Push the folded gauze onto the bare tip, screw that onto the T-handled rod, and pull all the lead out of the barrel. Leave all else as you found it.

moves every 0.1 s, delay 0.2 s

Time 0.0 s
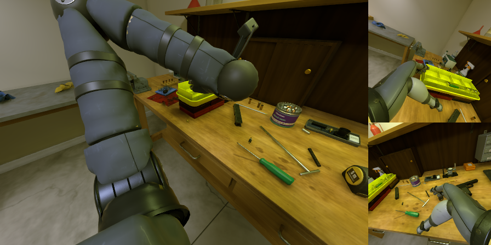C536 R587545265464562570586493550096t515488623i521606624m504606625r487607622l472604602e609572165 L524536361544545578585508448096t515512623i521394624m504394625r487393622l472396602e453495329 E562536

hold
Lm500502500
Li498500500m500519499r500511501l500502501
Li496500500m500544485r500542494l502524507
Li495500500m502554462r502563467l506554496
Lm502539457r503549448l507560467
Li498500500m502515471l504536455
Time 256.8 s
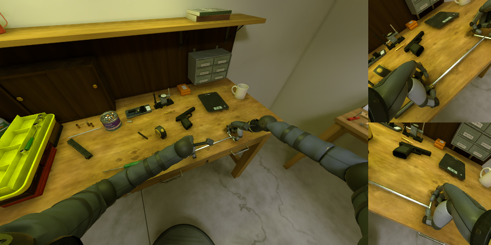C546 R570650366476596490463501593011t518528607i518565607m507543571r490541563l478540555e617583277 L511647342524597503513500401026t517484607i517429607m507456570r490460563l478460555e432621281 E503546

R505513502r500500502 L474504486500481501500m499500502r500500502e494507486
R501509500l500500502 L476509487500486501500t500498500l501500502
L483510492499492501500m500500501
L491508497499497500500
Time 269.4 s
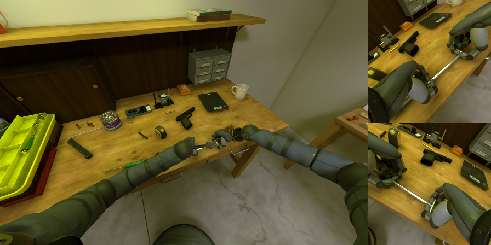C546 R547654355477597489457500590000t525536605i519554606m507545562r490543556l478542551e616584278 L514653343525597501502500400000t529459605i519444609m507456567r490460559l479461554e431620282 E503546

R545504521500511499500
R543504520499511499500 Lm500499498r500499498l500499499
R538504517499510499500
R533505514
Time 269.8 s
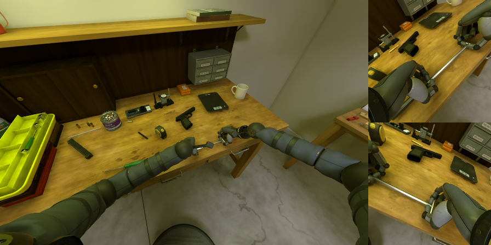C546 R556654360475597491465500594000t523535606i519554606m507545562r490543556l478542551e616583278 L514653343524597501502500400000t529458605i518443609m507456564r490459558l479460552e431620282 E503546

R530505512499507499500 Lr499498499l500499499
hold
hold
hold
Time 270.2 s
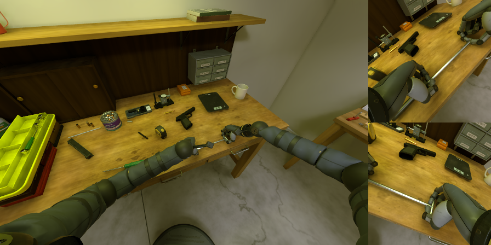C546 R560654363475596492467499594000t522534607i520553606m507545562r490543556l478542551e616583278 L515653343525597501502500400000t530457605i518442609m507455563r490457556l478458551e432620282 E503546

R527506509
R529506510
R533506512
R534506512
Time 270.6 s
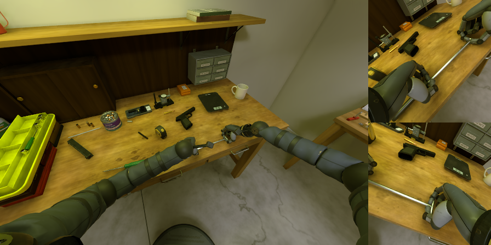C546 R560654363474596493467498594000t521534607i520553607m507545562r490543556l478542551e617583277 L515653343524597501502500400000t530457605i518442609m507455563r489457556l478458551e432620282 E503546

R534506511
R532506510
hold
hold
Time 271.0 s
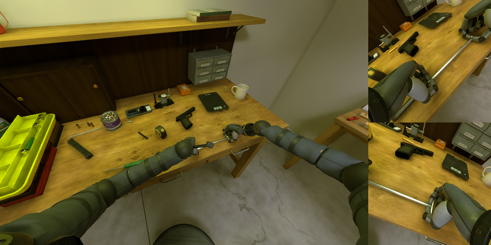C546 R565654365475597493468498595000t521534606i520554607m507545562r490543556l478542551e617583277 L514653343524597500502500400000t529458605i518443609m507455563r489457556l478458551e432620282 E503546

hold
hold
R507506501
R504506499
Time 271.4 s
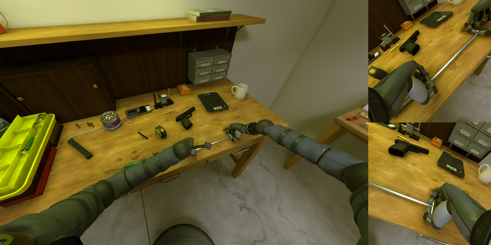C546 R567654366475597493470499595000t520535606i520554607m507545562r490543556l478542551e617583277 L513653342524597501502500400000t526460605i519444608m507455563r489457556l478458551e430620281 E503546

R501506498 Lt495488491i504516489
R498506497
hold
R500505499
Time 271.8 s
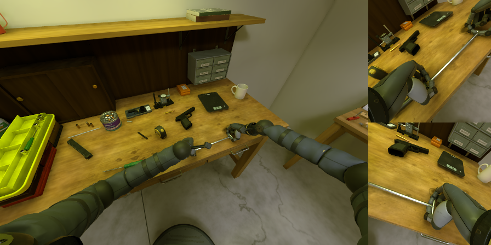C546 R566654365475597494471499596000t518535606i519555607m507545562r490543556l478542551e617583277 L512653342524597500503500400000t526461605i519444608m507455563r489457556l478458551e429620281 E503546

L497504500
Li503516491
R501505500t502510495i502492494 Lt497491494i502512493
R500505499t501504498i501497498 L498504500t499497498i501504498
R498505499t499499500i499501500 L499503500t500501500i499500500
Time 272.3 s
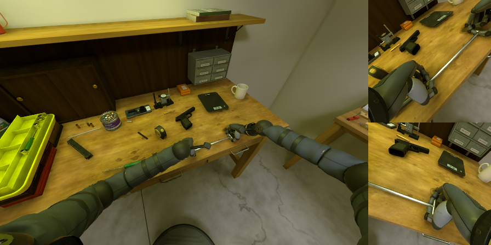C546 R566654365475597493471499596000t518536605i519555607m507545562r490543556l478542551e617583277 L512653342524597500503500400000t525461605i519444608m507455563r489457556l478458551e429621281 E503546

R497504499t499497501i499502501 Lt499502500i498498499
R497503498t500496502i499504501 L500502501t499503501i499497500
R498500499t501495502i499505501 L501501501t499505502i499496500
R498496499t500492502i498509501m500499505r500498504l500499504 L501498501t497513501i498486500m500501505r500502504l501502504
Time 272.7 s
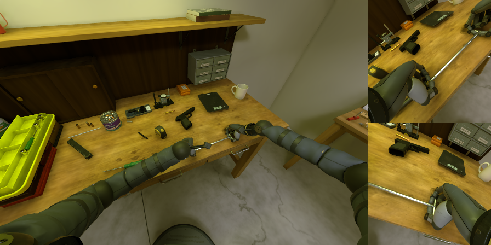C546 R565654365475597493472500596001t517535604i519556606m507545562r490543556l478542551e617583277 L512653342524597500503500400000t527462605i519443608m507455563r489457556l478458551e429621281 E503546

R501489500500499500500t500492502m500498507l500499503 L502492501t493515501i497483499m500502507l500501503
R505484502500497500500t500497501i499503501m500499508r500498506l501498505 L503486501t494510501m500502508r500502506l501502505
R513489505500494500500t500501500m499500506l500500503 L499482499500496500500t494507500i500498500m499500506l500500503
R518499508499493500500m499500504r500500504l500501503 L493482496500491500500t496500500i500503501m499499504r500500504l500500503
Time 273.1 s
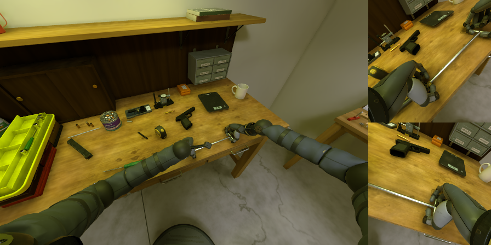C546 R565651364475597492471501596013t517526607i517565607m507543568r490541559l478540554e618581276 L512651342524597500503500400020t521477606i517428607m507457568r490459559l478460554e430620281 E503546

R516509508499494500500m500500503r500500502l500500502 L483488491500483500500t498498500r500500502l500500502e499503494
R511515505t500501500r500500502 L475496488500478500500m500500501r500500502
R506513502500499500500r500500502 L473503487500480500500m500500501r500500502l501500501
R501508500l501500501 L476508488500484500500l501500501
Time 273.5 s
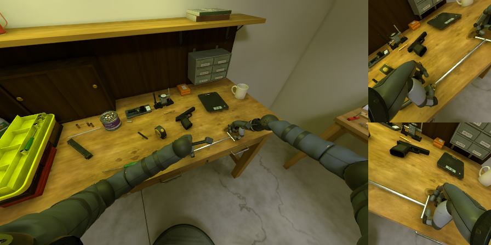C546 R572652367476596489463502593011t517528607i517565608m506543574r490541564l478540558e615583278 L507645340524597504521500402021t517478607i517429608m506456573r490459564l478460558e430621279 E503546

R500505499r500500501 L483509492500491501500
Rl501500501 L491508497500497501500
Rl500499501 L497505500l500501501
Ri500501500
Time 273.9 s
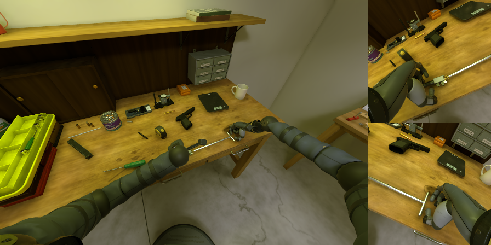C546 R573654368476596489462501593010t517529606i517565608m506543574r490541566l478540559e615585279 L499648337523597509539500408019t517477607i517429608m506456574r490459565l479460559e428624275 E503546

L500501501
hold
Ri500501501
R500505500
hold
Rt499499501i499501501
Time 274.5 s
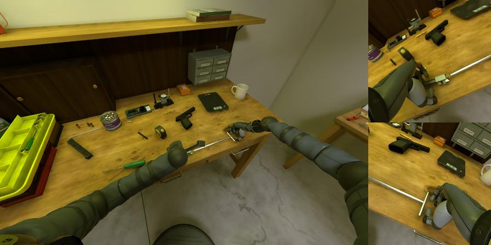C546 R573654368476596489462501593010t518529606i518565607m506543574r490541566l478539560e615584278 L498649336522597509539500408019t517477607i517429608m506456574r490459566l478461560e427624274 E503546

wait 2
R500505499 L500503501t501495500i501505500
R499505499501499500500i499501502 L500506500
L500509500i500505500
R498505498500499500500t499499502 L500511500500499500500i500505500
L500510501t500499500i501505500
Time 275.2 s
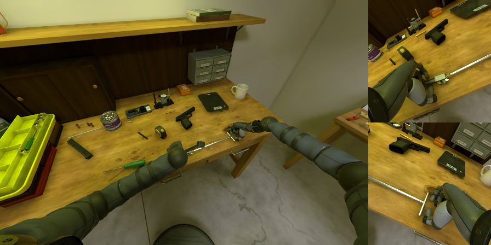C546 R573654368476597490462500592010t518529606i517565608m506543574r490541566l478539560e615585278 L498651336522597509539500408013t518473607i517434608m506456574r490459566l478461560e427624273 E503546

Ri499502501 L501507501t500498500i500500499
Lt500497500i500499500
L500503500t500496500
R497505498e501498501 Lt500496499
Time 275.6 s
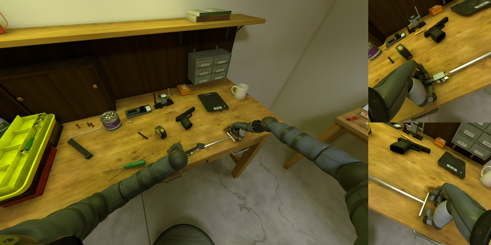C546 R572654368476597490461500592010t517529606i517565608m506543574r490541566l478539560e615585278 L498653336522597510539500408009t518470607i518436608m506456573r490459566l478461560e427625272 E503546

R495505497t501499501
R491506496 Lt500497500
R488505494i500501500 L500502500
R486505493
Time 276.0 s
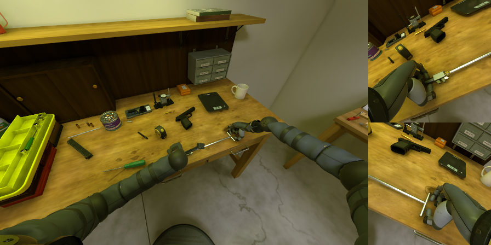C546 R571653367476597490461500592010t516529606i517566608m506543574r490541566l478539560e615583278 L498653336522597510539500408006t518467606i518435608m506456573r490459566l478461560e427625272 E503546

R486505493 Lt500499500
R485505492t502498502 Lt500503499i500501499
R484505492i500500501 Lt500499498i501505498m500501500r500500499l501500499
R484505492 Lt501492495i502511495m500500498r500500497l501500497
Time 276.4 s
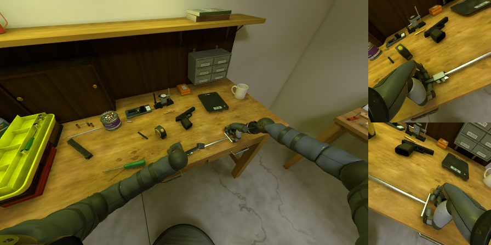C546 R566654365476597490461500592010t517529606i517566608m506543574r490541566l478539560e616583278 L498653336522597510539500408005t518466607i518436608m506456573r490459566l478461560e427625272 E503546

R483505492 Lt502485492i503515492m500500497
R483505492 Lm500500497r500500497l501500497
R481505491t503498502i500499500 Lt502486493i501512494m500500497r500500497l501499497
R479505490 Lm500500497
